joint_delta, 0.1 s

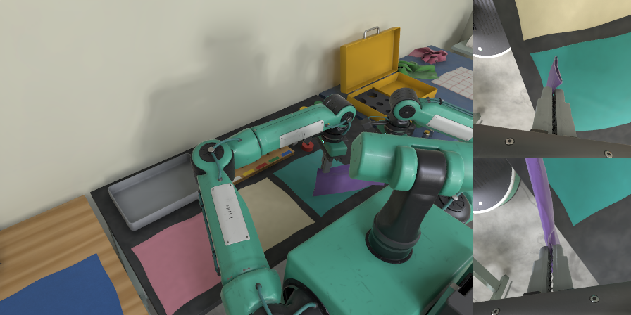R joints 107 97 -82 138 107 -107 -22, 311 -426 1020, 1 0 -100, 91 -42 1, 3. L joints 100 -16 -82 84 -81 96 -13, 391 -248 1023, -1 -1 -100, 91 -42 0, 2. Torso joints 560. Base. Camera -88 434 1748, 61 -44 -65, -59 -81 0

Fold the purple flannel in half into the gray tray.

R493463505505509506532503 L499530502531504503511498 B500500500
